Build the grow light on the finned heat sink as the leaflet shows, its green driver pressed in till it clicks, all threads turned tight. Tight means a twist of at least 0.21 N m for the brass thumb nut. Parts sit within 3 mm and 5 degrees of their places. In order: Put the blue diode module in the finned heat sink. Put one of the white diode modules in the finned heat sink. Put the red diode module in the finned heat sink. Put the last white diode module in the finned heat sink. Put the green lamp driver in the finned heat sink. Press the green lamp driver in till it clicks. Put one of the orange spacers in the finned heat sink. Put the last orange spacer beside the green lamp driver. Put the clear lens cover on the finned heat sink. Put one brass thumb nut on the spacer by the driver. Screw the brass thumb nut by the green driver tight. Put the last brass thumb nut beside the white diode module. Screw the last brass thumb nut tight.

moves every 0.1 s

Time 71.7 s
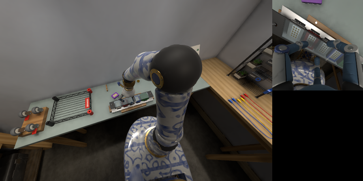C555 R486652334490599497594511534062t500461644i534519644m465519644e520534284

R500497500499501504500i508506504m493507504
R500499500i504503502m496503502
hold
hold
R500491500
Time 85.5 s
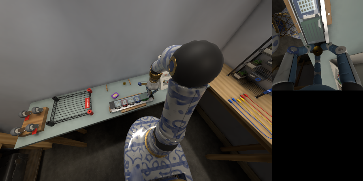C555 R528650349496600500543502590019t500482645i516509645m485508645e532534288

R503499500500500512500t501507497i490493495m505497498
R503500500500500514500t501507497
R503500500500500516500t501509496i489492494m507496497
R503500500500500516500t501510495i487491493m509495495
R503500500500501515500t501511495i486490492m511494494
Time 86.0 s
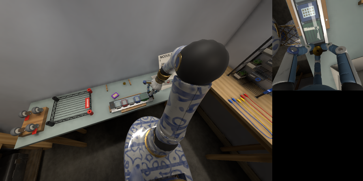C555 R529650349471596500541512590020t500482645i516509645m485508646e536535291

R502500500501501513500t501511495
R502500500501500511500t501511495
R501500499500500509500t501510496i488491493m508496496
R501500500500500506500t501508497i490493495m505498498
Rt501508497
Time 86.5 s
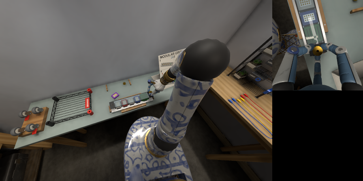C555 R529650349454589501539519590019t500482645i516509645m485508645e540536294

R500500500t501508497
Rt501508497
hold
Rt501506497i493494496m504498498
Rt500502499i498498499m501499499
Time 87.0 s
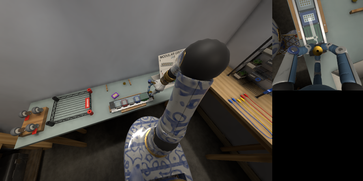C555 R529650349453588501539519590020t500482646i516509645m485509646e540536295

R500500499500500499500t500499500i501500500m499500500
R500500500500500498500t500499500i501501500m499501500
R500500500500500497500t500498500i501501500m498501500
R499499500500500495500t500498500i502501500m497502500
R499499500499500493500t500494500i505502500m494504501
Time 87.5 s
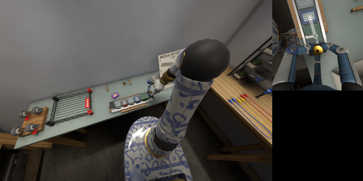C555 R529650349457590501540517590025t500479646i518511646m483510645e539536293

R499499500499500492500i505503500m494504501
R499500501500500491500i504502501m495503501
R499500500500499488500m495503501
R498500500500500485500t500499500m495503501
R498500501500500483500m495503501
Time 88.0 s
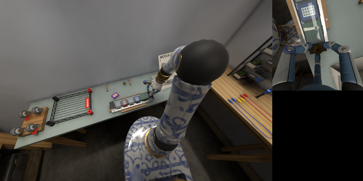C555 R529650349476597500542510590037t500474646i524513647m476513646e535534290

R498499501500500483500m499501500
R498499501500500485500m501499500
R498499501500500488500m502499500
R499500501500500493500
hold
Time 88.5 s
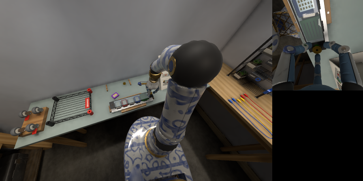C555 R529650349500600500543500590038t500473646i524513647m476514647e531534288

hold
hold
R500500499500496500500t500499501i499500500
R500500499500491500500t500503499i495497498m505497498
R500500500500481500500t500501500i499500500m501499500
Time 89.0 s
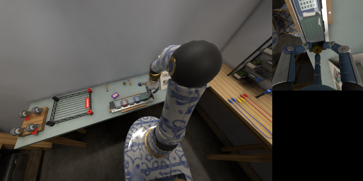C555 R529650349500600500540500592038t500473647i523513647m477514647e531534288

R500500500500470500500
R500500500499457500500
R501499500499448499500
R500499500500445500500
R500500500500444500500
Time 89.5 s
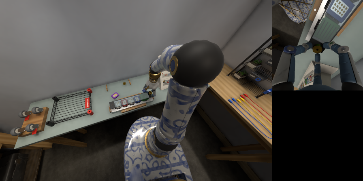C555 R529650349500600500462500592035t500474646i522513647m478512647e532534288

R500500500500444500500
R500500500500443500500
R500500500500443500500
R500500500500443500500
R500500500500444500500
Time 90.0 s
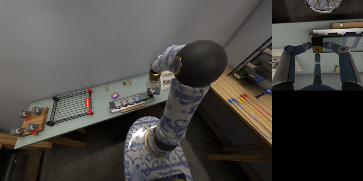C555 R529650349500600500401500515035t500474646i522513647m478512647e534534289

R500500500500444499500
R500500500500444499500
R500500500500443500500t500502500i498499500m502499500
R500500500500443500500t500504500i496498500m504498500
R500501500500447500500
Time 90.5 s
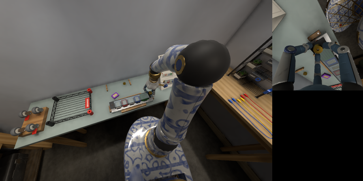C555 R529650349500600500429500430034t500475646i522513647m478512647e535534289

R500501500500461500500t500504500i496497500m504498500
R500500500500479500500t500501500i498499499m502499499
R500499500500499500500t500504498i493496497m506496497
R500500500500515500500t500508496i488493494m511494494
R500500500500534500500t500505498i492495496m508496497
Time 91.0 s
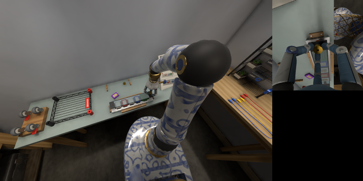C555 R529651349500600500459500409023t500480645i518510646m484510645e536534289

R500499500500549500500t500505498i490495495m508495496
R500499500500556500500t500506498i488495495m509494496
R500499500500557500500t500508497i487494494m510493495
R500499500500557500500t500509496i485493493m512492494
R500499500500557500500t500510496i485493492m513492493
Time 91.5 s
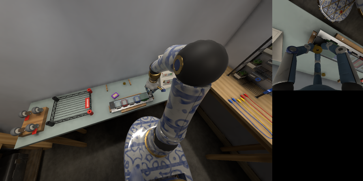C555 R529651349500600500402500481022t500480645i517509646m484509645e534534289

R500499500500557500500
R500499500500557500500
R500499500500557500500i485494493
R500499500501557500500
R500499500501557500500
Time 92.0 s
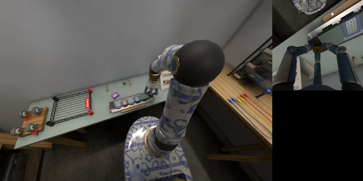C555 R529651349500600500434500575022t500480646i517509646m484509645e532534289

R500499500500558501500
R500499500500558501500
R500499500500557500500
R499499500500557500500
R499499500500557500500
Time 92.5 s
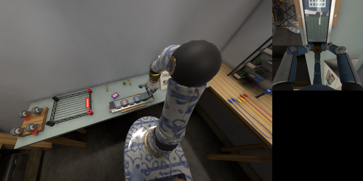C555 R529651349500600500521500598022t500480646i517509646m484509645e531534289

R500499500501557500500
R500499500501557500500
R500499500501557500500
R500499501500557500500
R500499501500557500500
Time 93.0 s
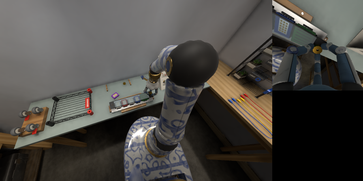C555 R529651349500600500598500522022t500481646i516510646m484509646e529534289

R500499501501557500500
R500499500501557500500
R500499500501557500500
R500499500500558500500
R500499500500555500500
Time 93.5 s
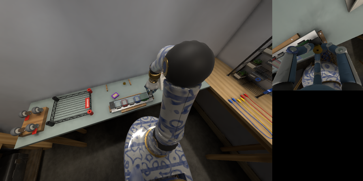C555 R529651349500600500568500427022t500481645i516510646m484509646e528534288

R500499501500540500500
R500499500500522500500
R501499500500509500500t500507497i488495494m511493494
R501499500500503500500t500506497i490496495m509494495
hold
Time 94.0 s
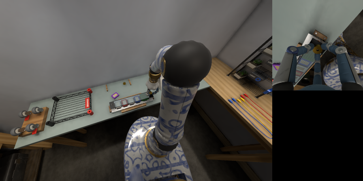C555 R529651349500600500534500406022t500481646i516510646m483509646e527534289

Rt500507496i489495494m511493494
R500499500500499500500t500505498i493497497m507496497
R500499500500496500500t500502500i498499499m503499499
R500499500500491500500t500499500i501500500m500501500
R500499500500481500500t500499500i501500500m499501500
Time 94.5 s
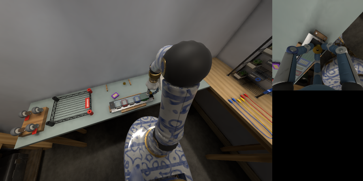C555 R529651349500600500540500408024t500480646i517511646m482509646e527534289

R500499500500470500500t500498500i501501500m499501500
R501500500500458500500t500498500i502501500m498501500
R500500500500450500500t500497500i502501500m498501500
R500500500500446500500t500499500i503501500m498502500
R500500500500445500500t500498500i503501500m498502500
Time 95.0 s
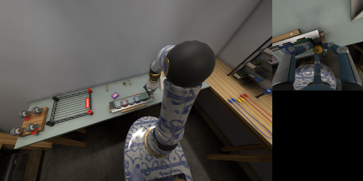C555 R529650349500600500588500452030t500476646i519512646m480510646e528534288

R500500500500445500500
R500500500500445500500m499501500
R500500500500445500500t500499500i501500500m499501500
R500500500500445500500
R500499500499445500500
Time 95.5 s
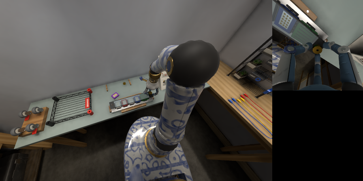C555 R529651349500600500582500557035t500475646i522513646m478512646e530534288

R500499500499445499500
R500500500500445500500
R500500500500445500500
R500500500500445500500
R500500500500445500500
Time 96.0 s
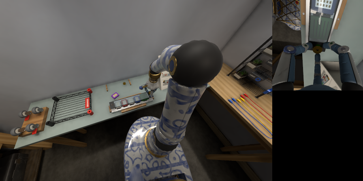C555 R529650349500600500497500600035t500475646i522513646m478513646e532534289

R500500500500445500500
R500500500500445500500
R500500500500445500500
R500500500500445499500
R500499500500445499500
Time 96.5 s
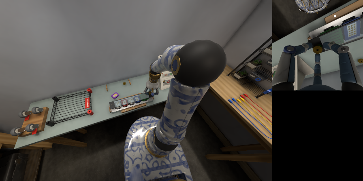C555 R529651349500600500420500560035t500475646i522513646m478513646e533534289

R500499500500445500500
R500500500499445500500
R500500500500445500500
R500500500500445500500
R500500499500445500500t500501500i498499500m502499500
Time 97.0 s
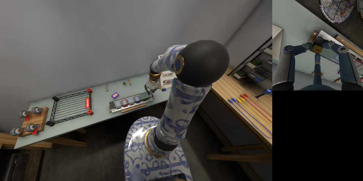C555 R529650349500600500407500464035t500475646i522513646m478513646e535534289

R500500500500445499500t500503500i496498500m504498500
R500500500500448500500
R500500500500462500500t500503501i496498500m504498500
R500500500500478500500t500503501i497498500m503498500
R500500500500490500500t500501500i500499500m500500501
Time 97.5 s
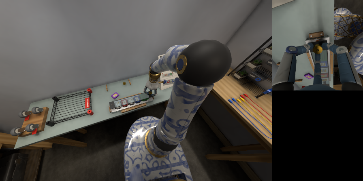C555 R529651349500600499466500406026t500478647i518511647m482510646e536534289

Rt500502499i496497498m504498498
Rt500505497i491494496m508495496
Rt500504498i493496497m507496497
R500499500501501500500t500505498i491495496m508496496
R500499500501508500500t500506497i490494495m509495495
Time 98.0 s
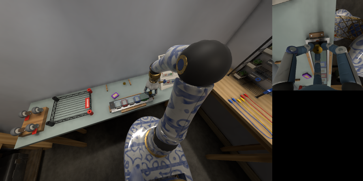C555 R529651349500600500468500405023t500480646i517510646m484510646e536534289

R500499500500519500500
R500499500500535500500i490495495
R500499500500548500500m508495496
R500499500500555500500i489495494m509494495
R500499500500557501500t500508497i487494494m511493495
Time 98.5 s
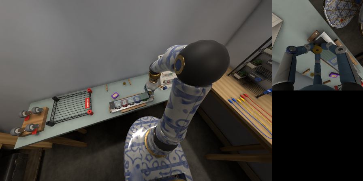C555 R529651349500600500412500453022t500480645i517509646m484509645e535534289

R500499500500557500500t500509496i486493493m512493494
R501499500500557500500t500510496i485493493m513492493
R501499500500557500500
R501499500500557500500
R500499500500557500500i486492492
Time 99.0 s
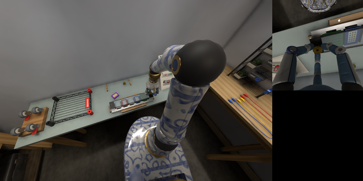C555 R529651349500600500415500552022t500481645i516510646m484509646e533534289

R500499500500557500500
R500499500500557500500
R500499500500557500500
R500499499501557500500
R500499499501557500500
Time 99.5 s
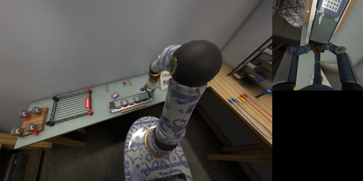C555 R529651349501600500501500600022t500480645i516509646m483509646e532534289

R500499499500557501500
R500499500500557501500
R500499500500557500500
R500499499500557500500
R500499499501557500500
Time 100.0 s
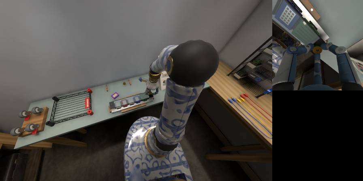C555 R529651349500600499587500550022t500480645i516509646m484509646e530534289

R500499500501557500500
R500499500500557500500
R500499500500557500500
R500498500500557500500
R500498500501557500500
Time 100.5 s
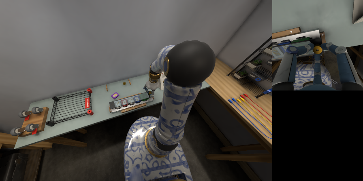C555 R529651349500600499587500451022t500480645i516509646m483509646e528534289

R500499500501556500500
R500499500500554500500
R500499500500540500500
R500498500500523500500
R500498500500509500500t500507496i489493494m512494494
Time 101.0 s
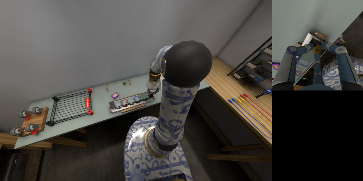C555 R529651349500600500535500406022t500480645i516509646m483509646e527534288

R500499501500503500500t500506498i491495496m509496496
hold
hold
R500499500500496500500t500503499i495497498m505497498
R500499500500490500500t500500499i500499500m500499500
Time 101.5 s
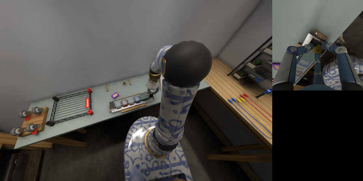C555 R529651349500600500537500407023t500480646i517510646m483509646e527534289

R500499500500480500500t500499500i501500500m499500500
R500499501500470500500t500498499i501500499m499501499
R500499500500459499500t500498499i502500499m499502499
R500500500500450499500t500497500m499502500
R500500500500446500500t500499500i502501500m499502500
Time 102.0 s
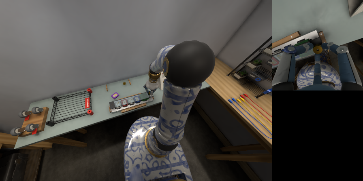C555 R529651349500600500588500452029t500477645i519511646m481511646e528534288

R500500500499446500500i502502500m498501500
R500500500499446500500t500499500i502502500m498501500
R500500500500445500500t500498501i502501500
R500500500500445500500i502501501m499501501
R500500499500446500500t500498501m499501501
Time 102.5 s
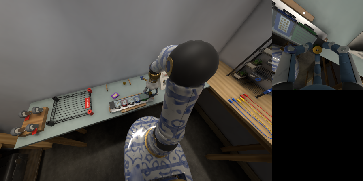C555 R529651349500600500592500538033t500475646i521512646m479512646e530534289

R500500500499446500500
R500500500499445500500
R500500500500445500500
R500500500500446500500
R500499500500446500500
